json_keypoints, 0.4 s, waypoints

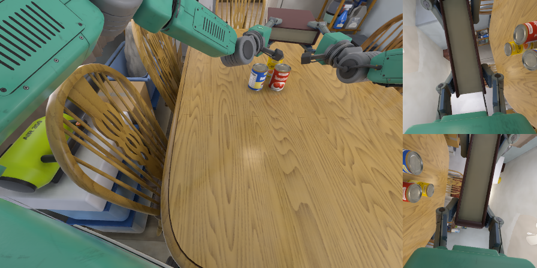R 821 -94 1073, 84 54 0, 1 -1 100, 45. L 811 14 1074, 92 -39 -1, -1 0 -100, 45. Base. Head 20 50. Camera 120 26 1303, 60 22 -77, 34 -94 0
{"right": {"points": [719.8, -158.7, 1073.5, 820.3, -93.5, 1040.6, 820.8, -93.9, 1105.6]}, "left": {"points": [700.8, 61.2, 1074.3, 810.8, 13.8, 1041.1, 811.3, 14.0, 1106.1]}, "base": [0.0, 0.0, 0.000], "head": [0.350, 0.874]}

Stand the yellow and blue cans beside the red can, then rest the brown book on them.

{"right": {"points": [792.9, -206.8, 1065.4, 890.8, -136.8, 1039.4, 890.1, -137.1, 1094.5]}, "left": {"points": [763.9, 12.8, 1065.5, 876.4, -30.0, 1039.5, 875.7, -29.9, 1094.7]}, "base": [0.0, -0.1, 0.000], "head": [0.352, 0.873]}
